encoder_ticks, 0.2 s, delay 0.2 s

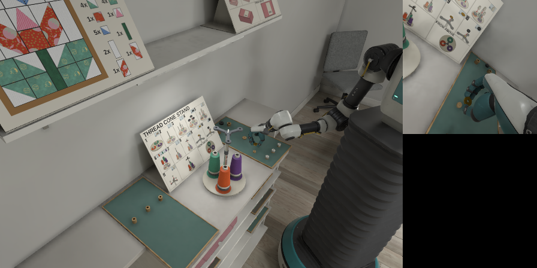R joints -2 11 98 -23 -81 67, 390 -386 68, 0 -1 -100, 43 -90 1, 16, tips 15 30 124, 24 60 125, 6 62 125, -10 41 58, -22 41 53. Torso joints 458. Base. Camera 1047 504 941, -29 -74 -61, -93 36 1
2026,2176,3167,1784,1129,2809,16,15,30,124,24,60,125,6,62,125,-10,41,58,-22,41,53,458,0,0,2048

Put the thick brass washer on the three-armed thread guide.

2160,2136,3226,1754,965,2702,2,15,40,121,23,58,124,6,57,123,-11,42,57,-22,41,52,458,0,0,2048
